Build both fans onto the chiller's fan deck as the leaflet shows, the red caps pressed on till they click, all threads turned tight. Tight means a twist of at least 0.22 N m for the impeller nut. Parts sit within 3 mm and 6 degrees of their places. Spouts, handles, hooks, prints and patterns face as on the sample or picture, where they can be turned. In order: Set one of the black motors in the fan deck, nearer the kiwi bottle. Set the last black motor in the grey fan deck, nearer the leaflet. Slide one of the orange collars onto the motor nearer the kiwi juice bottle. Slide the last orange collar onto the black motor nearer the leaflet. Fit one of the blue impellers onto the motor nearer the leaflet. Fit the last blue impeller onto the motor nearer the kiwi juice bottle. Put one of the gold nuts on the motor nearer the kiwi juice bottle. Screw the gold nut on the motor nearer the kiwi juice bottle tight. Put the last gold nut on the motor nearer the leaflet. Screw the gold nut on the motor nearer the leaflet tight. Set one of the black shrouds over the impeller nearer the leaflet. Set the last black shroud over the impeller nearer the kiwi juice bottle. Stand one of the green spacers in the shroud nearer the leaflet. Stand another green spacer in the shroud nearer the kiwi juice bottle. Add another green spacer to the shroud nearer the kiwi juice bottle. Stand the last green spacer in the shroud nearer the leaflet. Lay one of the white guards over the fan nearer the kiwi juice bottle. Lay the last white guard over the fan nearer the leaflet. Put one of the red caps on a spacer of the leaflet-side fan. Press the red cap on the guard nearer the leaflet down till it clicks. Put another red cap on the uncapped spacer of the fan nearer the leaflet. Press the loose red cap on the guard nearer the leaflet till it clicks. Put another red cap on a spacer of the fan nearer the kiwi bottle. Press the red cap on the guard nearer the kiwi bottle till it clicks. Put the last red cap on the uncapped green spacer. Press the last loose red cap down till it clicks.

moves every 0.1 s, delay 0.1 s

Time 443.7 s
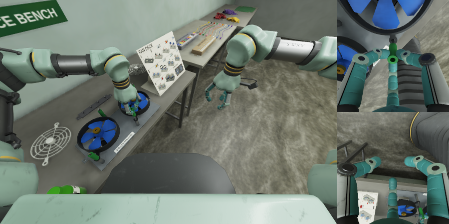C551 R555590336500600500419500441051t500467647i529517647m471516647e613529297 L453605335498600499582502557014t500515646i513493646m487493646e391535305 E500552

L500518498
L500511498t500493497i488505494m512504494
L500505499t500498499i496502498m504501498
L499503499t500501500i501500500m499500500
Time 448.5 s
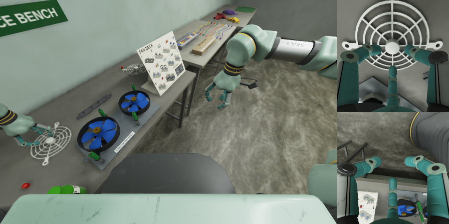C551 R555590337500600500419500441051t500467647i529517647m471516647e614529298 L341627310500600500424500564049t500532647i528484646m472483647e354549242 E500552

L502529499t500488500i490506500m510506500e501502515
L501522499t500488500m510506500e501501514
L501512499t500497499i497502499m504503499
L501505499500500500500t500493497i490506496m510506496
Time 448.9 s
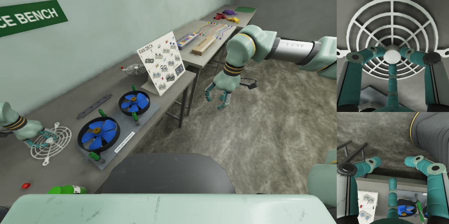C551 R555590337500600500419500441051t500467647i529517647m471516647e614530298 L341636310500600500424500564031t500523647i521488647m479488647e354550245 E500552

Lt500487494i483510492m517510491
Lt500483493i480511490m520511489
hold
hold
L501488498m519511490
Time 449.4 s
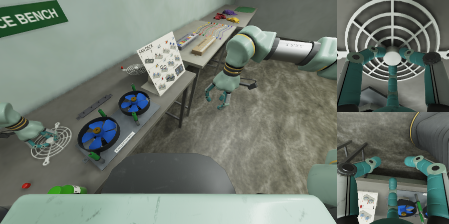C551 R555590337500600500419500441051t500467647i529517647m471516647e614530298 L341637310500600500423500564029t500522646i520489646m480489646e354550246 E500552

L503475498
L509456499500501500500
L517442499500502500500
L529435500500503500500
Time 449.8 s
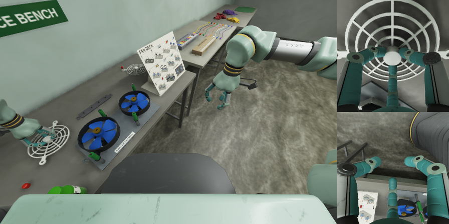C551 R555590337500600500419500441051t500467647i529517647m471516647e614530298 L343628310500600500424500565029t500522646i520489646m480489646e354549242 E500552

L539436500500503500500
L550443500500503500500
L557451501500503500500
L564460501500504500500
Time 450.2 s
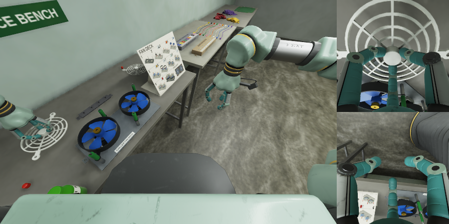C551 R555590337500600500419500441051t500467647i529517647m471516647e614530298 L356610310500600500426500567029t500522646i520489646m480489646e353548239 E500552

L569467501500504500500
L572473501500504500500
L574479500500504500500
Re499501501 L575484500500504500500e506486533
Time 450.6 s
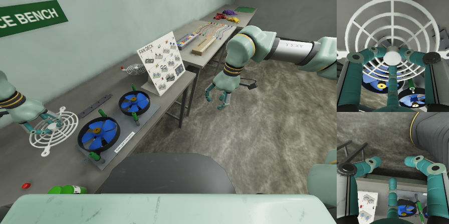C551 R555590337500600500419500441051t500467647i529517647m471516647e614530298 L374602311500600501429499570029t500522646i520489646m480489646e354546242 E500552

L576488500
L576491501500503499500
L574494500499503499500
L565498500
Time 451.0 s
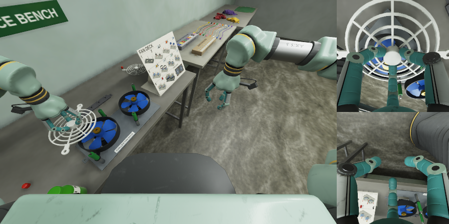C551 R555590337500600500419500441051t500467647i529517647m471516647e614530298 L400598312499600501432499573029t500522646i520489646m480489646e357541256 E500552

L553499499500502499500
L534500499
hold
L507499498
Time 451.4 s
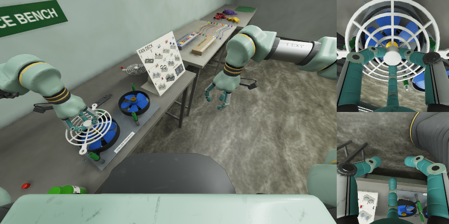C551 R555590336500600500419500441051t500467647i529517647m471516647e613530297 L413598311500600500433500574029t500522646i520489646m480489646e360539265 E500552

hold
hold
hold
hold
hold
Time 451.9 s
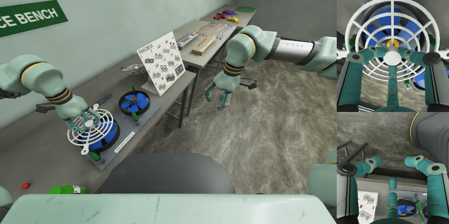C551 R555590337500600500419500441051t500467647i529517647m471516647e614530298 L414598312500600500433500574029t500522646i520489646m480489646e360539265 E500552

L501498499
L501498499
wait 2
L501499499
L501502500500500501500
L501504500
L501506499
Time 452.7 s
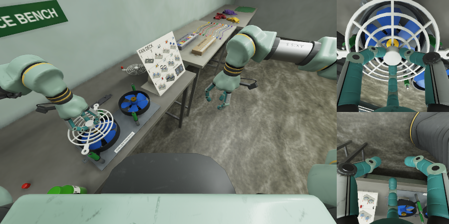C551 R555590337500600500419500441051t500467647i529517647m471516647e614530298 L414599312500600500433500574029t500522646i520489646m480489646e360539266 E500552

L501506499
L501507499
L501507499
L501507499500500501500
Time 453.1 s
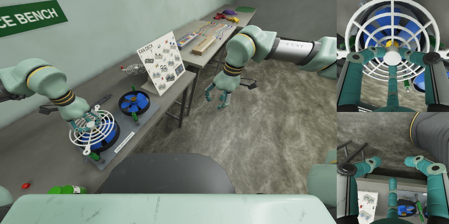C551 R555590337500600500419500441051t500467647i529517647m471516647e614530298 L414601312500600500433499574029t500522646i520489646m480489646e360540266 E500552

L501506499
L501506498
L501506498
L500507498
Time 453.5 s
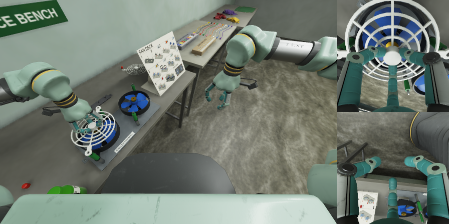C551 R555590337500600500419500441051t500467647i529517647m471516647e614530298 L414604312499600500433499574029t500522646i520489646m480489646e360541267 E500552

L500507499
L500507499
L501506499
hold
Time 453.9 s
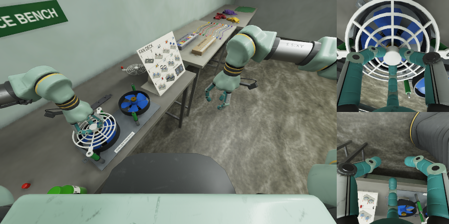C551 R555590337500600500419500441051t500467647i529517647m471516647e614530298 L414606312499600500433499574029t500522646i520489646m480489646e360542267 E500552

hold
Li480509490
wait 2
L500497499t500491496i488506495m512507495
Lt500499499i498501499m502501499
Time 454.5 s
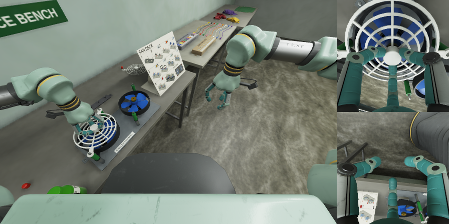C551 R555590337500600500419500441051t500467647i529517647m471516647e614530298 L414607312499600500433499574029t500522646i520489646m480488646e360542267 E500552

L501495499t500501500i501500500m499500500
L501493499t500502500i502499500m498499500
L501484499t500503500i503498500m497498500
L498475499500501500500t500507500i505497500m495497500
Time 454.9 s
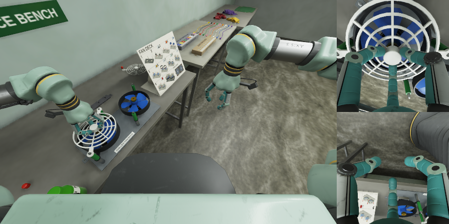C551 R555590337500600500419500441051t500467647i529517647m471516647e614530298 L414605312499600500433499574034t500524646i522487646m478487646e360542267 E500552

L482471503500503500500t500508500i506497500m494497500
L463474507500506500500
L445484511499511500500
L434495513499517500500
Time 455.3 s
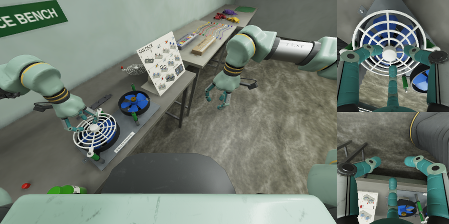C551 R555590337500600500419500441051t500467647i529517647m471516647e613530298 L405598314499600500437499578048t500532646i528485646m472484646e358540262 E500552

L429504514500522500500
L428509515500526500500
L428512515500527500500i500499500e497503487
L429513514500528500500e498501492
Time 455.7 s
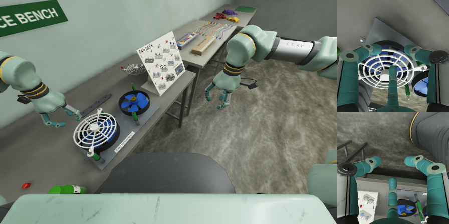C551 R555590337500600500419500441051t500467647i529517647m471516647e614530298 L384600319500600500458500591048t500532646i528484646m472484646e356542254 E500552

L429515514501527500500
L431515513501526500500
L440514512501521501500
L452511509501515501500
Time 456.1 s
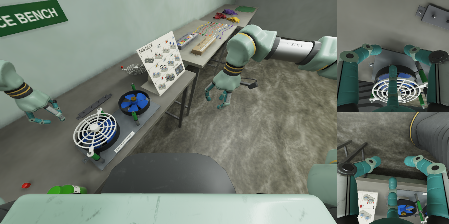C551 R555590337500600500419500441051t500467647i529517647m471516647e614530298 L364604323501600500481500598048t500532646i528484646m472484646e356542253 E500552

L470506505500509501500
L485502502
hold
hold
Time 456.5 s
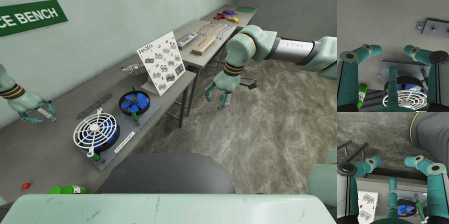C551 R555590337500600500419500441051t500467647i529517647m471516647e614530297 L355607325500600500491500600048t500532646i528484646m472484646e356543254 E500552

hold
hold
hold
B503500498
L501498499 B509500493
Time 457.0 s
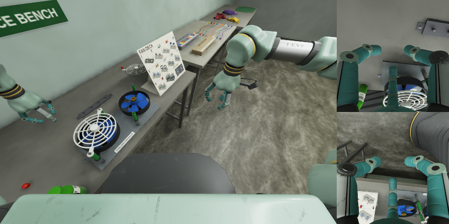C551 R555590337500600500419500441051t500467647i529517647m471516647e614530298 L354607325500600500491500600048t500532646i528484646m472484646e356543255 E500552

B516500488
B522500484
B528499480
B534499476
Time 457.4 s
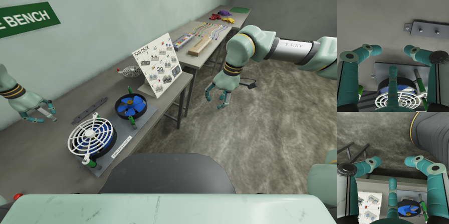C551 R555590338500600500419500441051t500467647i529517647m471516647e614530299 L354607326500600500491500600048t500532646i528484646m472484646e357543257 E500552

B539499472
B544499468
B547498465
B550498463
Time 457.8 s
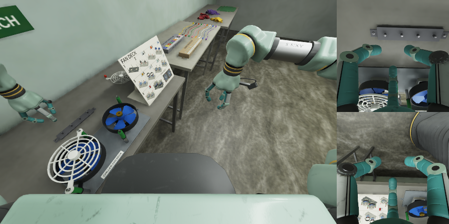C551 R555590337500600500419500441051t500467647i529517647m471516647e614530298 L354607326500600500491500600048t500532646i528484646m472484646e357543256 E500552

B553498461
B555498460
B556498459
B556498459
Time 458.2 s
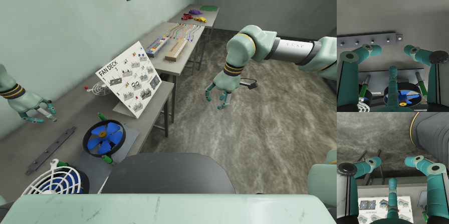C551 R555590337500600500419500441051t500467647i529517647m471516647e614530298 L354607326500600500491500600048t500532646i528484646m472484646e357543255 E500552

B556498459
B554498461
B552498462
B549498464
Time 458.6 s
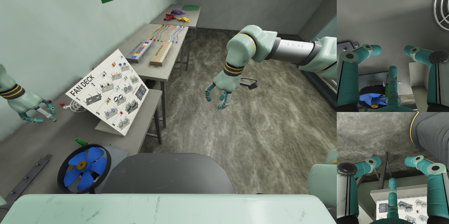C552 R555590336500600500419500441051t500467647i529517647m471516647e613530296 L354607325500600500491500600048t500532646i528484646m472484646e356543249 E500552

B546499467
B541499470
B536499473
B531499477
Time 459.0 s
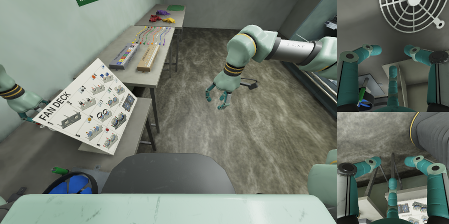C552 R555590336500600500419500441051t500467647i529517647m471516647e614529296 L354607325500600499491501600048t500532646i528484646m472484646e356543253 E500552

B525500482
B519500487
B512500491
L500498497501500500500 B506500496
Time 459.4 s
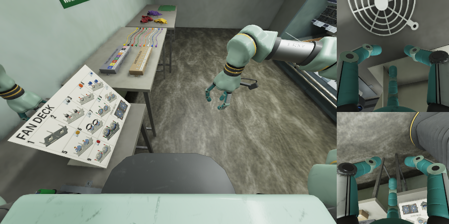C552 R555590336500600500419500441051t500467647i529517647m471516647e614529296 L354607325500600499491501600048t500532646i528484646m472484646e356543253 E500552

hold
hold
hold
hold
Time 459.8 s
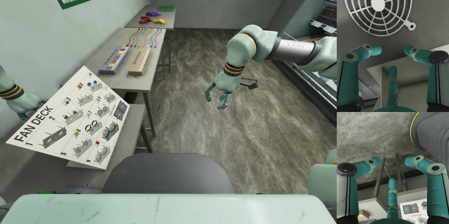C551 R555590336500600500419500441051t500467647i529517647m471516647e614530298 L354607325500600500491500600048t500532646i528484646m472484646e356543254 E500552

hold
L494502501500502500500
L486506500500506500500
L471516500500514500500
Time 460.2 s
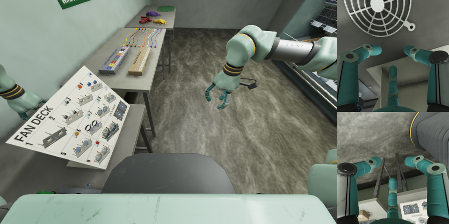C551 R555590337500600500419500441051t500467647i529517647m471516647e614530297 L352608325500600500493500600048t500532646i528484646m472484646e356543254 E500552

L460526501500524500500
R501498498 L451534503500532501500
L449537504500537501500
L454533504500533501500
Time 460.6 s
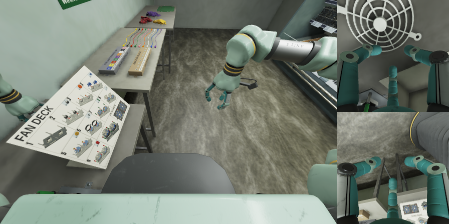C551 R555590337500600500419500441051t500467647i529517647m471516647e614530298 L341616327501600500516500599048t500532646i528484646m472484646e357544258 E500552

L464525502500525501500
L477515501501515501500
L489506499501508501500
hold
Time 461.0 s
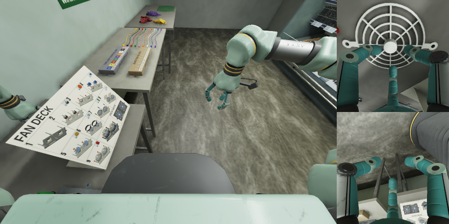C552 R555590336500600500419500441051t500467647i529517647m471516647e614530297 L330624327500600499541501591048t500532646i528484646m472484646e360547265 E500552

hold
hold
hold
L502506497
L502515496
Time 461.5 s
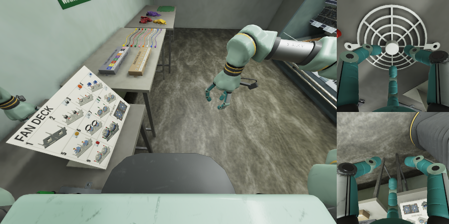C551 R555590336500600500419500441051t500467647i529517647m471516647e614530298 L329624328500600500543500590048t500532646i528484646m472484646e360548266 E500552

L503525494
L503531493t500497500i498502500m503502500
L503529494t500489500i491506500m510506500
L502522496
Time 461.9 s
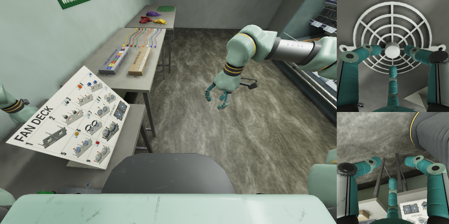C551 R555590336500600500419500441051t500467647i529517647m471516647e614530297 L330631326500600500543500590048t500532646i528484646m472484646e360550266 E500552

L502512498t500498500i498501500m501500500
Lt500497499i494503498m506503498
Lt500491496i487507494m513507493
Lt500489496i486508494m515508493
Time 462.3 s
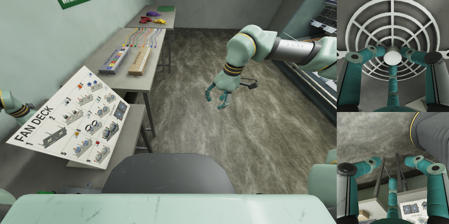C551 R555590336500600500419500441051t500467647i529517647m471516647e614530297 L330637326500600500543500590034t500525646i522488646m478488646e360553266 E500552

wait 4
L501498498
hold
hold
L501490498
L502481498500499500500
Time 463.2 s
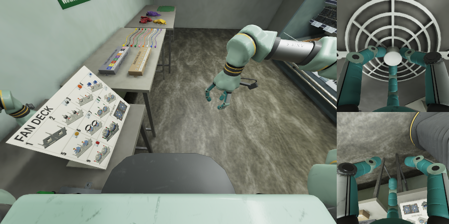C551 R555590336500600500419500441051t500467647i529517647m471516647e614530297 L330637326500600500543500590029t500523646i520489645m480489646e360553266 E500552

L504473497500496500500
L507469496500491500500
L512470493500483500500i487507494m514508494
L517474491500475500500t500489495i485508492m515509492
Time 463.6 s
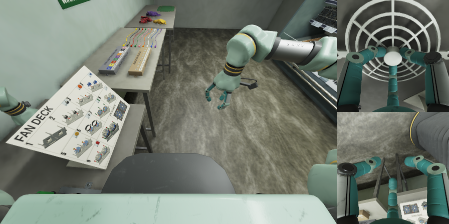C551 R555590336500600500419500441051t500467647i529517647m471516647e614530297 L331630325500600500538500592029t500523646i520489645m480489646e359549262 E500552

L521481490500470500500t500487494i483509491m517510491
L521488490500469500500t500486494i482509491m518510491
L518493491500474500500
L514496493500480500500
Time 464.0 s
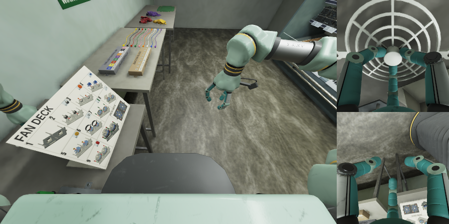C551 R555590336500600500419500441051t500467647i529517647m471516647e614530298 L336625323500600500509500600029t500522645i520489645m480489646e357548256 E500552

L510497495
L506498497
hold
hold
